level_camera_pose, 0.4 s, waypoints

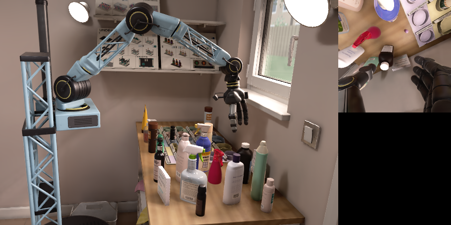R 344 379 1272, 18 98 -9, 43 0 90, 99, tips 0 -62 176, 30 59 178, 0 60 178, -30 59 178. Camera 644, 1 25 97, 100 -4 0
R586595568518598491543500590099t500500500i500500500m500500500r500500500

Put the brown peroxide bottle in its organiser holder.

R589602555518598491543500590099m500499500
